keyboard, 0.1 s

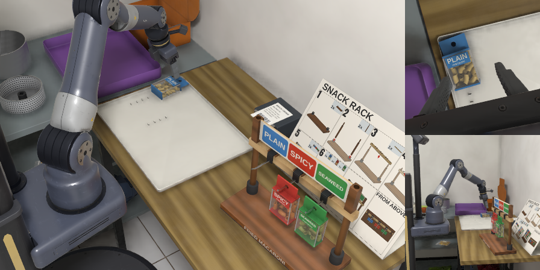R -115 1004 1465, 18 97 14, 60 0 -80, 72. Base. Camera 1121, 0 67 75, 100 0 0

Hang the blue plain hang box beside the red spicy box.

> a8 f10 w6 k1 q1 j1
